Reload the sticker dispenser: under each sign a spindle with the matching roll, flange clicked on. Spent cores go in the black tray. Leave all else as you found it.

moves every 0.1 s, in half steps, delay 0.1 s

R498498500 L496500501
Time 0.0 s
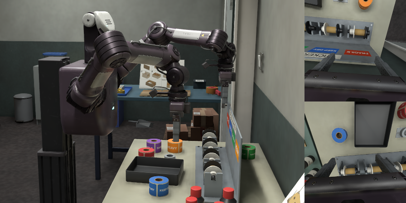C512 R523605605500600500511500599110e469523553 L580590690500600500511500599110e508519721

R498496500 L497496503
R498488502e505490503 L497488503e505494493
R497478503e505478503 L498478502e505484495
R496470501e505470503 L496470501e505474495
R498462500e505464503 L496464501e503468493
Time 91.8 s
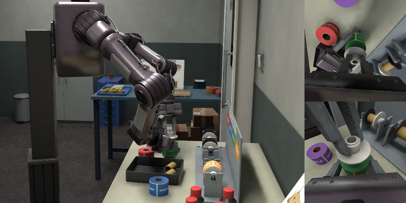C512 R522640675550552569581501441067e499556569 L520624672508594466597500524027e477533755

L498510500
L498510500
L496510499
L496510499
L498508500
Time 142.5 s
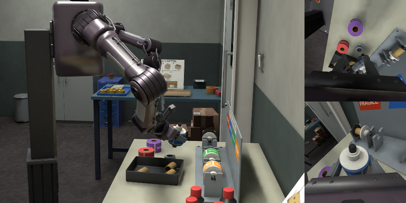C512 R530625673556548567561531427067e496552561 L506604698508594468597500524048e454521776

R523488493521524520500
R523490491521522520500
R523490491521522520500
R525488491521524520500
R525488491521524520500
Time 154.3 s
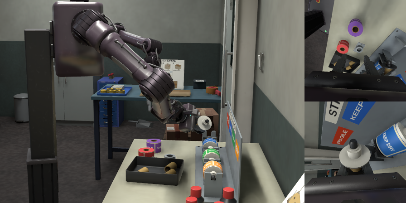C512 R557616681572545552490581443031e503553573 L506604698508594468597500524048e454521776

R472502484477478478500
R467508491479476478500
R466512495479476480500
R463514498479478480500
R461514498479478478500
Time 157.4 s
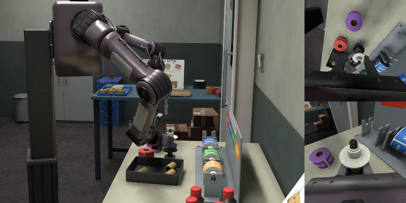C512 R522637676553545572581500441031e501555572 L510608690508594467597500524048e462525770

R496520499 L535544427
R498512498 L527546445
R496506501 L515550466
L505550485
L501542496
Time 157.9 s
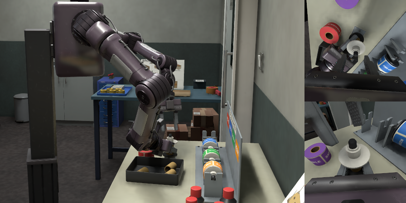C512 R522642676553546571581500441031e500557574 L520621672508594467597501524048e476533755

L500532500498500498460
L498522500500500500460
L496512501500500500460
hold
L498500500500498500460
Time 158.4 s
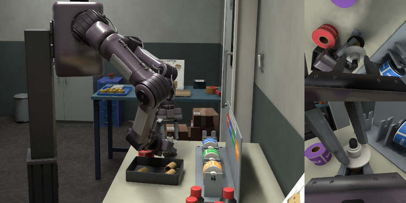C512 R522642676553546571581500441031e499558574 L520629671508594467597500524041e476537753

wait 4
R498500500
L498496500
R498502500 L496492501
L498486500
R498506498 L498478498
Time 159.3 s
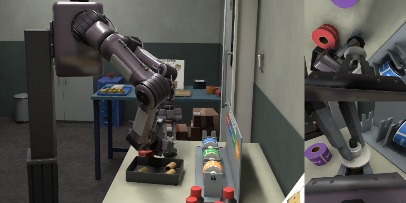C512 R522642676553545572581500441031e499558574 L520629672508594467597500525027e476537753

L498468498
L498456498
L497458503e504478507
L495460507e502476510
R498502500 L491460516e496476517
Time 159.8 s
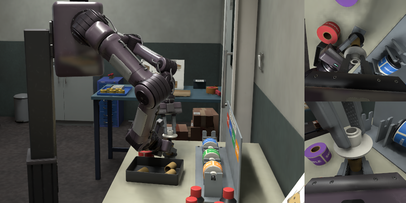C512 R522642676553546571580500441031e499558574 L520621672508594467597500524027e476534755

L481468533
R498500500500500500507 L472476549
L461488568
L456498581
L455502577
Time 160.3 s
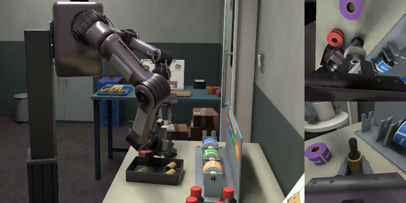C512 R522642676553546572580500441031e499558574 L514614682508594467597500525027e468528765

L463502563500502500500
L474500542
L485500524
L494500510
hold
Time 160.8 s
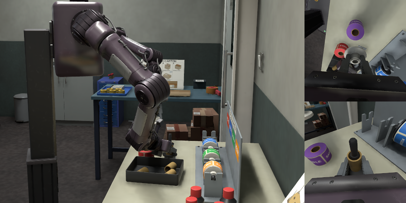C512 R522642676553546571580500441031e499558574 L506614698508594466597500524027e454526775

hold
hold
R500490498
R500478498
R500460500
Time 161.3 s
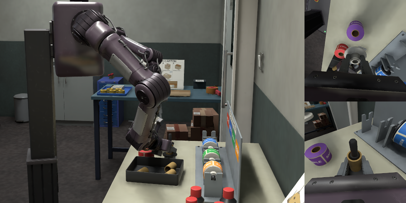C512 R522641676553546571580500441031e500557573 L506615698508594466597501524027e454526775

R498444498
R498428498e517462476
R498422498
R497426497498500500500
R496434493495498503500
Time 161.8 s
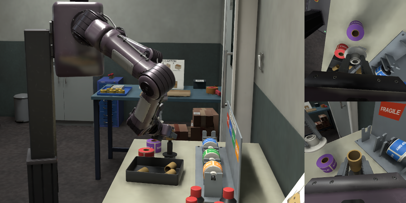C512 R522623676553546571580500441031e503549567 L506615698508594466597501524027e454526775

R490456484489496506500
R486480472482496512500
R482504463475496516500
R479518458471494517500
R478522456469494519500
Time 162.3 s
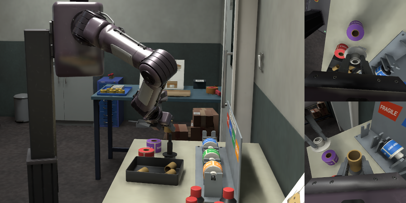C512 R519617669545562564583498444031e504538558 L506615698508594466597501524027e454526775

R478524454467494519500
R477524452467494519500
R475524452467494519500e516476509
R475524452467494519500e522480518
R477522452467492519500e524484526
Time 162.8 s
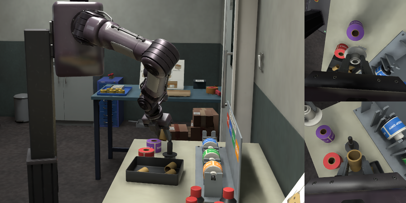C512 R514623656529585544586496449031e505530556 L506615698508594466597501524027e454526775

R477522450467492519500
R475522450467494519500
R475522450467494519500
R475520452467494519500
R478520454467494519500
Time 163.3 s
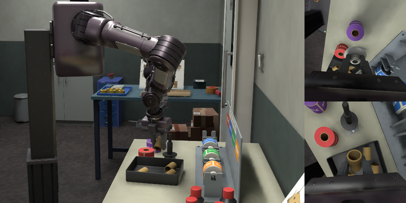C512 R508629642511598517590497456031e510527562 L506615698508594466597501524027e454526775

R478522456469494519500
R479526461475496516500
R483534471482496510500
R490546482489496506500
R494554491495498503500
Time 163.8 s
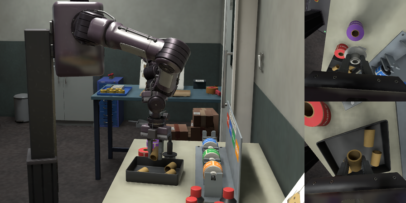C512 R504637632497600494592500460031e515530573 L506615698508594466597501524027e454526775

R495552497
R498542500
R500530500
R500518498500500498513
R498508498
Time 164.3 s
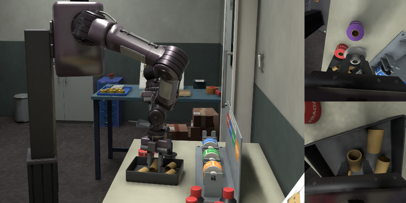C512 R503649631496600492592500461031e514536577 L506615698508594466597501524027e454526775

R498500500502500500500
R498498500
hold
hold
hold
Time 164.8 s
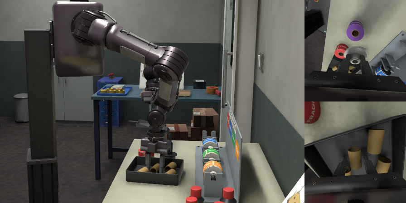C512 R503650632497600492592500461044e514537577 L506615698508594466597501524027e454526775

hold
hold
R498490498
R498478498
R498462502502500500500
R497452505506500499540
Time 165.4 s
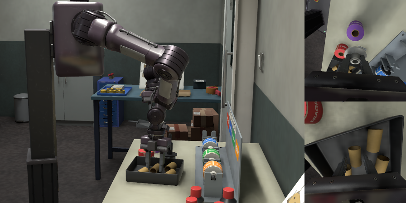C512 R503647632497600493592500461044e514536576 L506615698508594466597501524027e454526775

R497452513511498496540
R495458524519496494540
R493470532527494492540e487480460
R492480537533492491540
R490484541535492490527
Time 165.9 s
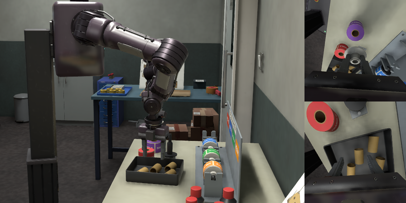C512 R502636638502599510593502464071e512530567 L506615698508594466597501524027e454526775

R490486541536494488500
R490488541536494488500
R488490539537492490500
R488496539537492490500
R486500540536494488500
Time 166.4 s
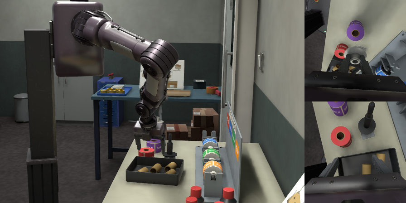C512 R500633649509590543596504472090e504530555 L506615698508594466597501524027e454526775

R486502540536494488500
R486504538536492488500
R486504538536492488500
R483502536537492490500
R486502532533494491500
